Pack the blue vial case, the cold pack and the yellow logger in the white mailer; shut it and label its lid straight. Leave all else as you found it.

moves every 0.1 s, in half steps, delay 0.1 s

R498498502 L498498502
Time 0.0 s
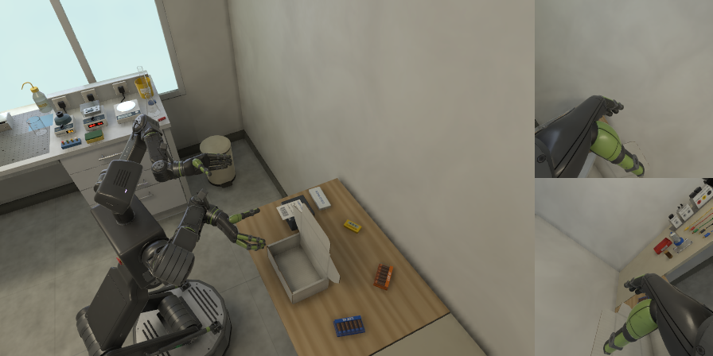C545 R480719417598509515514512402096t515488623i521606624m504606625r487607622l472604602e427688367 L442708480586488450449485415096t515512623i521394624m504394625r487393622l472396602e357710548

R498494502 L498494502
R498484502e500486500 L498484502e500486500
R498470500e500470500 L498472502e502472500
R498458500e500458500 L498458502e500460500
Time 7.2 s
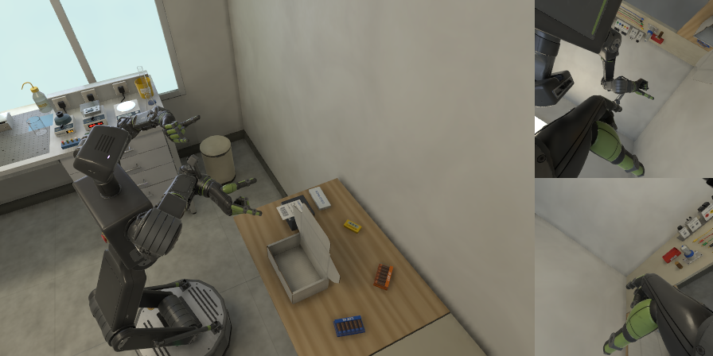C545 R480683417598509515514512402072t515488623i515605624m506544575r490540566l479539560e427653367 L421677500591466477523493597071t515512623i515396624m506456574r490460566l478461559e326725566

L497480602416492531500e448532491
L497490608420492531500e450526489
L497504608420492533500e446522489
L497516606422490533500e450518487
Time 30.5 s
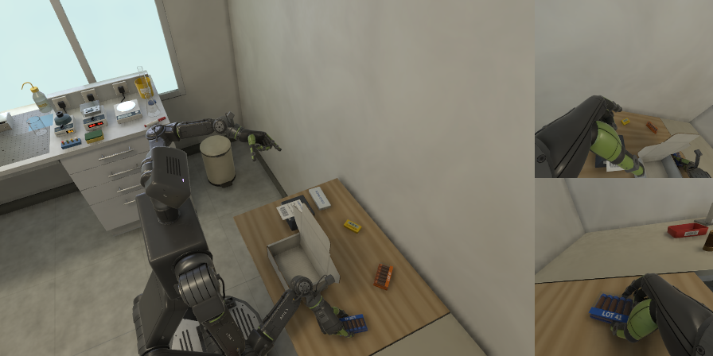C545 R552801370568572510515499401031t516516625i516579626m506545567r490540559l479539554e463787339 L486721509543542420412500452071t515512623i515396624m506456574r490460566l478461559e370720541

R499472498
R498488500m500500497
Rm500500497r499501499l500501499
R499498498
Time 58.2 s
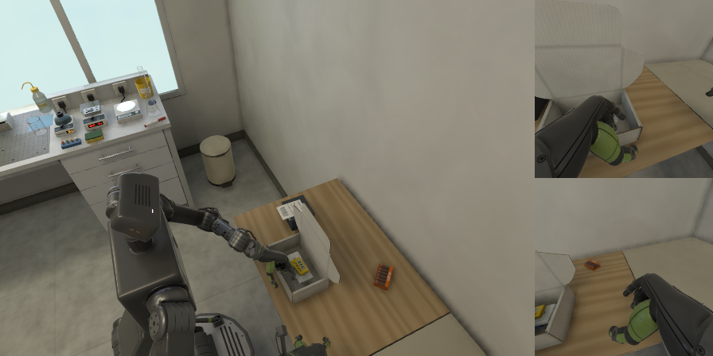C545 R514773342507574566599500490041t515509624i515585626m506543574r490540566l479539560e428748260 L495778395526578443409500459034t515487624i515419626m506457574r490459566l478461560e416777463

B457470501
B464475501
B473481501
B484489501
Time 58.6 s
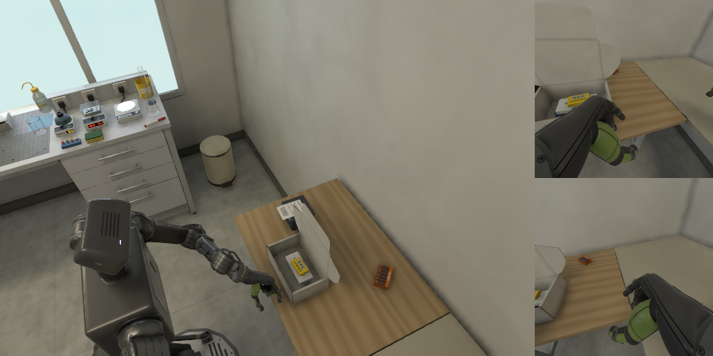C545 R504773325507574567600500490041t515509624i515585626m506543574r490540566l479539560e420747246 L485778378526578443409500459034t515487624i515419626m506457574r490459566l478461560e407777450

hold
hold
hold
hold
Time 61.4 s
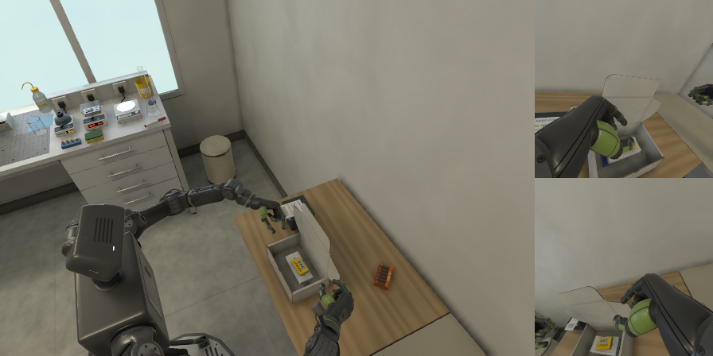C545 R532737377473543586595496532013t515527625i515566626m506543575r490540567l479539560e471752282 L495747439534556424406511466013t515473625i515433626m506457574r490460566l479461559e387757479

R529480594518474488500 L532456583485508486500
R524486583516480487500 L543456573485508486500
R519492563513486489500 L556454556484510483500
R511496538510492492500r500500499 L560460532485510486500
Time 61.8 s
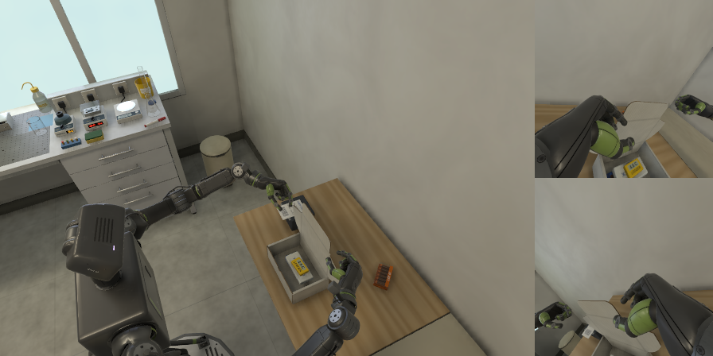C545 R538733397459535584586483549013t515527625i515566626m506543575r490540567l479539560e479751306 L503738457534543416406517470013t515473625i515433626m506457574r490460566l479461559e396753477

R502496515 L551470509490508489500
R498496500500500498500 L533480498495504495500
L514490495499500498500
R497496497500500500500
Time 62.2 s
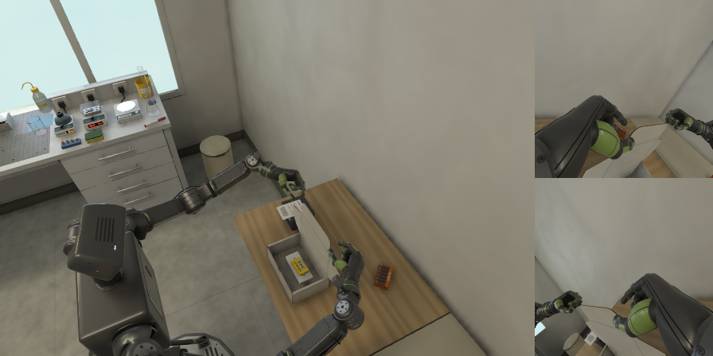C545 R540732403457533584583478551012t515527625i515566626m506543575r490540566l479539560e480750312 L515731462531533411406522475013t515473625i515433626m506457574r490460566l479461559e410747472

hold
hold
hold
hold
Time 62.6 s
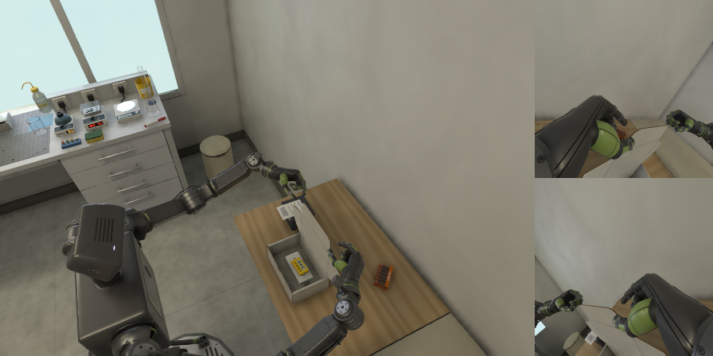C545 R540732403457533584583478551012t515527625i515566626m506543575r490540566l479539560e480750313 L515730462532533411406522474013t515473625i515433626m506457574r490460566l479461559e410746471

R497498495 L497498497
hold
R497498495 L497498497
hold
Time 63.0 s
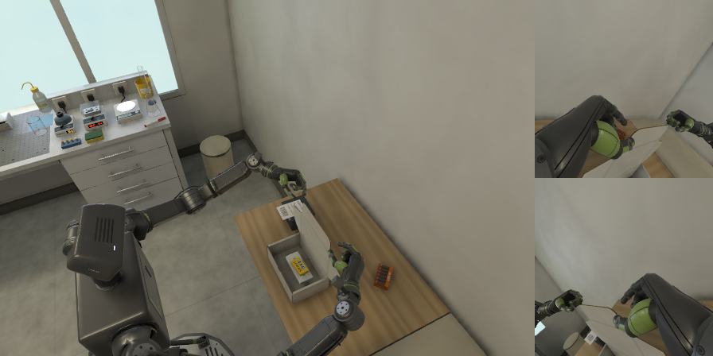C545 R540732402457533584583478551012t515527625i515566626m506543575r490540566l479539560e480750312 L515731461532533411406522474013t515473625i515433626m506457574r490460566l479461559e410747471

hold
R489508518 L509510482
R480518536 L519522468
R479518540 L520522464
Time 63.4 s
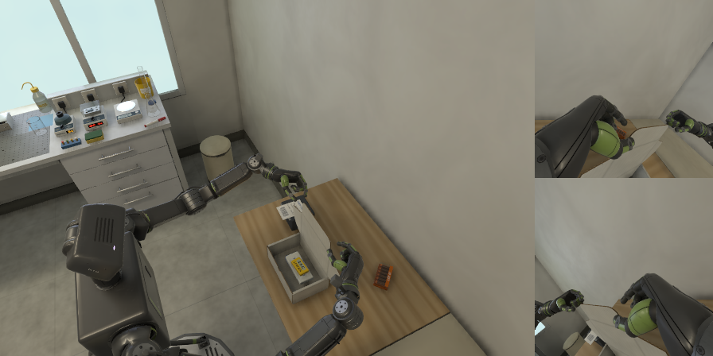C545 R539734405457533584583478551012t515527625i515566626m506543575r490540566l479539560e480750313 L517732459532533411406522474013t515473625i515433626m506457574r490460566l479461559e411747471

R484512531 L514510470
R488506522 L506504475
R491502512 L502502484
R493500504 L500500492
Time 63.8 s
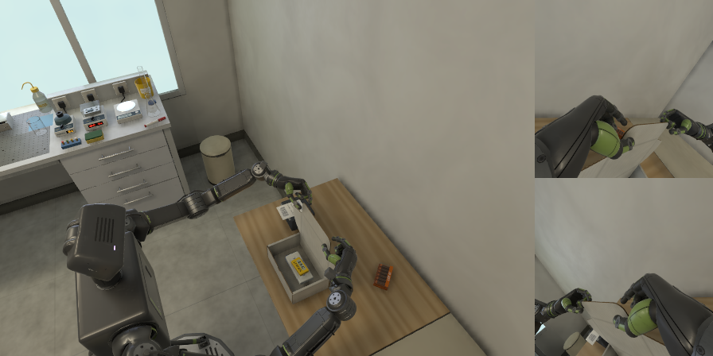C545 R536736411457533584583478551012t515527625i515566626m506543575r490540566l479539560e479753316 L520735453532533411406522474013t515473625i515433626m506457574r490460566l479461559e413749468

R496498501
hold
Rt500506500i500494500 Lt500493500i500505500
hold
Ri500494500 Lt500493500i500506500
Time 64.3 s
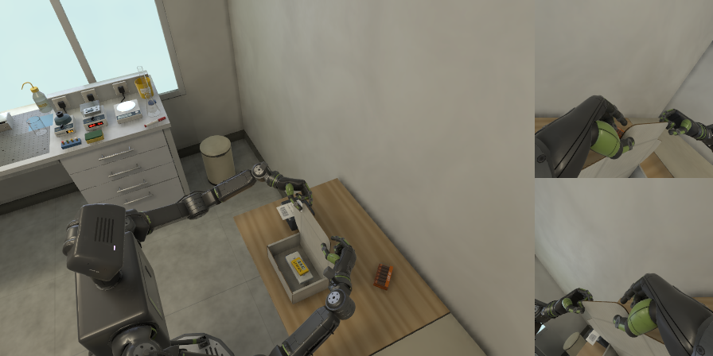C545 R536737411457533584583478551011t515529625i515565626m506543575r490540566l479539560e479753317 L520736453532533411406522474011t515471625i515434626m506457574r490460566l479461559e413750467

Rt500505500i501494500 Lt500494500i500506500
Rt500505500i501494500 Lt500494500i500506500
Rt500505500 Lt501498500i501506500
Rt500505500i500499500 Lt501500499i501506500
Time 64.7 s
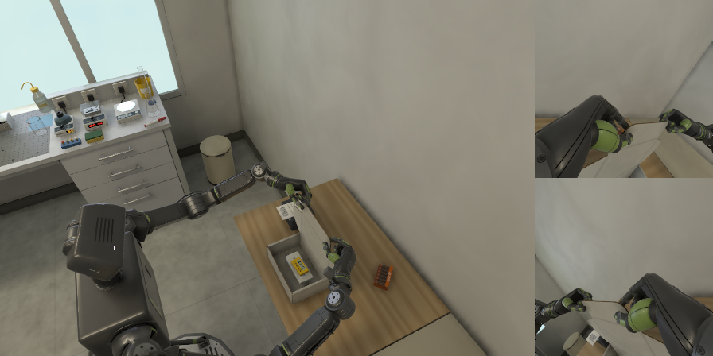C545 R536736411457533584583478551000t515536625i516557626m506543575r490540566l479539560e479753317 L520735453532533411406522474000t515464625i516443626m506457574r490460566l479461559e413750467

Rt500505500 Lt501496499
R494498499500500498500t500501499i500496499 L494498499500500498500t501490498i501505498m500500499r500500499
R483498494506500485500t501506497i502489496m500500498r500500499l500500499 L483498494506500485500t501485496i502510495m500500497r500500497l500500498
R470500486511500472500t501512495i503483494m500500497r500500497l501500497 L470498486511500472500t501480493i503516492l501500497
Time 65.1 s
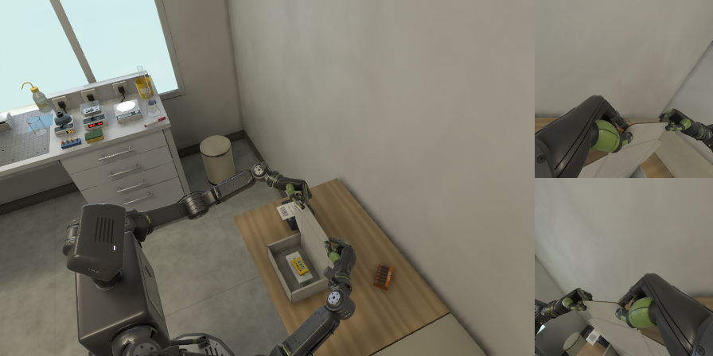C545 R536736411457533584583477551000t515540625i516557626m506543575r490540566l479539560e479753316 L520736453532533411406523474000t516462625i517447626m506457574r490460566l479461559e413750467

R461502482515500467500t501517494i503482493m500500497 L461498484515500467500t501482493m500500497r500500497
R457504481515500465500m500500497r500500497l501501497 L455500482515500465500i502517492m500500497r500500497l501499497
R456508478515500465500t501516493m500500497r500500497l501500497 L454504480516500463500i502518492m500500497r500500497
R454514478515500465500m500500497r500500497l500500498e462548486 L454510480516500463500m500500497r500500497l500500498
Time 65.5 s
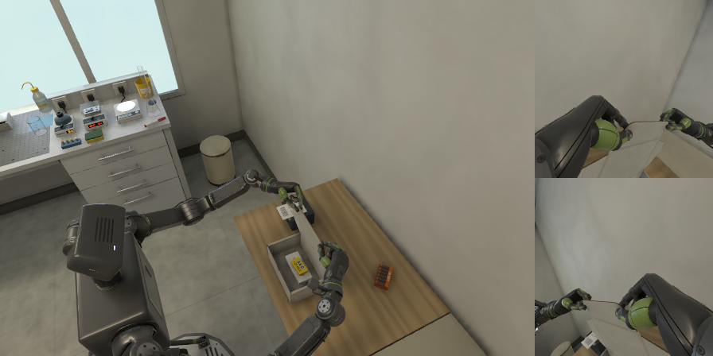C545 R529737409465534587575454548000t516541624i516554626m506543571r490540563l479539557e473762313 L513736450540534415414546478000t516459624i517446625m506457570r490460562l479461556e406760466

R460518479515500465500t500515494m500500497r500500497l500500498 L459516481515500465500i503517493m500500497r500500497l500500498
R468524481515500465500 L465520485515500465500
R475530485515500465500m500500497r500501497l500501498 L472526487515502465500t500484494m500500497r500499498l500499498
R479534486515500465500 L479532486515502465500
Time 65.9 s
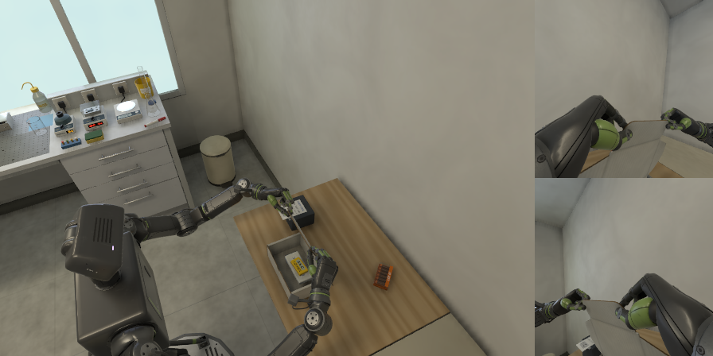C545 R519740405474531592557428540000t518542624i516554626m506544567r490540559l479540554e462775312 L503739446551531419432572485000t517458624i516445626m506456567r491460558l479460553e398773459

R486542490515500465500t496513494i504482492m500500497l500501498 L484540490515500467500
R492548492513502464500 L488546491517500467500t498486495m500499498r499499499l500499499
R495548495513500466500t493512495m500501498r499501499l500501499e478516523 L496548493517502467500
R495540497515498465500t490517494i492486494l500501499e492504515 L497540495515502465500t498485494i504519492r499499499
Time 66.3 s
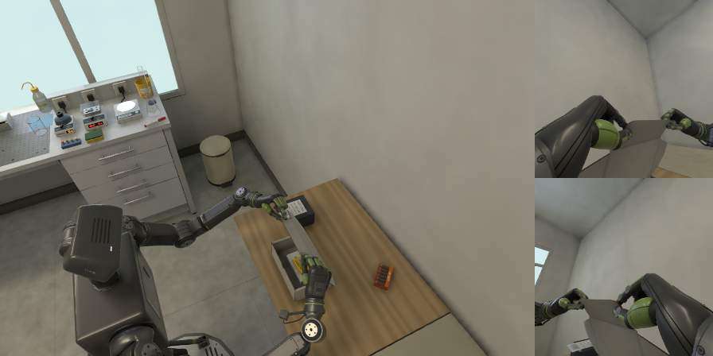C545 R516748403483526595536412531000t524538624i528552625m506544564r490541557l478541552e456780318 L500747445558526423453588494000t517458624i516445626m506456564r490458557l478459552e399778451

R494536499516500463500e499498518 L497536495515502465500
R498530500512500468500t494513495i494489495r500501500e505494522 L499528498514500470500t499489495i503514494r500499499
R500508500501498494500t502502499i503494498r501500500e508494500 L500510500503500495500t499496499i501505499r501500500
R500488500491498520500t505496500i508498499e508496477 L500490500493502521500t500501500i500499500r500501500
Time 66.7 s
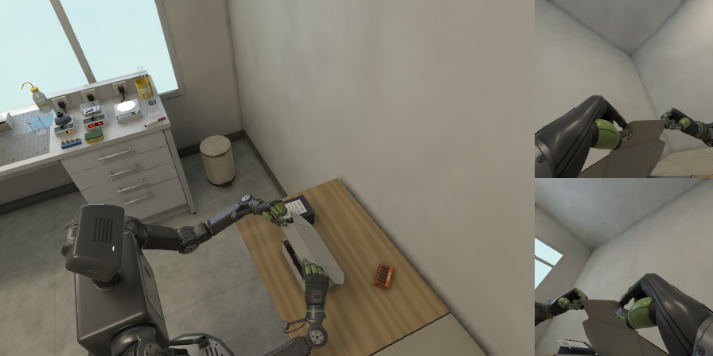C545 R516754403488520597516404522000t518541624i518554626m506545563r490542556l478542551e455780320 L500753444563520425473596503000t517459624i516446626m507455563r490458556l478458551e402778447

R500470500486500531500t504494500i507500499r500499500e510494468 L502472500488502532500t499503500i499497500
R504462501485500533500t502494500i505503500l500500501e519486468 L504462501485500535500t500505500i499495500
R510460502487500536500t496488500i501514500m500499505r499499504l500500503 L509460504485500535500t499515499i499486499m500502503r500501502l500502504e491484537
R516460502487500536500t494491500i493517500m500498507r500499504l501498505 L512460511485500535500t499512500i499488499m500503505r500501506l500501503
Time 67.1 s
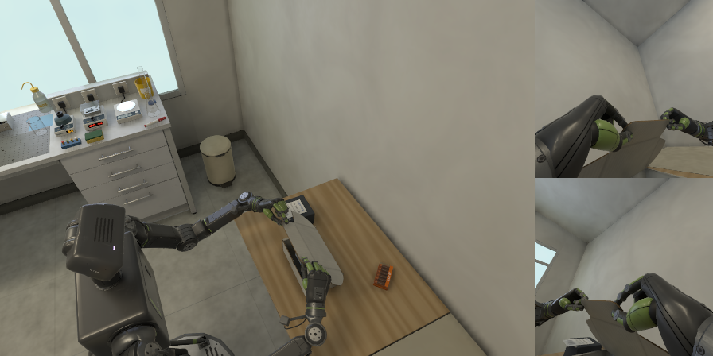C545 R517749403482526595537412531002t523533624i528556626m506544563r490541557l478542552e459778313 L501748445557526422452587494000t517463625i516441626m507455563r490459557l478459551e399776453

R520464493485500535500t494495500i490513500m500499507r500501505l501497504 L509464521485500535500m500501507r500500505l501503504
R524466479485500535500t495499500i491503500m500500506r500500505l501498504 L500468531483500535500i500498500r500500503l501501505
R522470462485500535500i494498500r500500504l500499504 L487474542483500535500m500500503r500500502
R519474449485500535500t498501500i497497500m500501503r500499504 L477476550485498535500t499499500i500503500m500499504r500500504l500500503
